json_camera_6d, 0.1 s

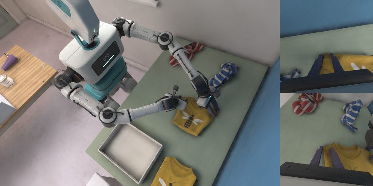R 277 37 1067, 52 -8 85, 79 43 -44, 33. L 450 113 986, 57 64 51, -58 75 -30, 36. Base. Camera 1004, -20 -49 -85
{"right": {"position": [0.277, 0.037, 1.067], "rotation": [0.327, -0.900, -0.288, 0.787, 0.428, -0.444], "gripper": 0.033}, "left": {"position": [0.450, 0.113, 0.986], "rotation": [0.583, 0.125, -0.803, -0.581, 0.755, -0.304], "gripper": 0.036}, "base": [0.000, 0.000, 0.000]}

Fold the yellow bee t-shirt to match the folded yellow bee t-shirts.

{"right": {"position": [0.278, 0.036, 1.071], "rotation": [0.333, -0.899, -0.284, 0.789, 0.431, -0.438], "gripper": 0.033}, "left": {"position": [0.450, 0.115, 0.989], "rotation": [0.585, 0.129, -0.801, -0.581, 0.756, -0.302], "gripper": 0.036}, "base": [0.000, 0.000, 0.000]}
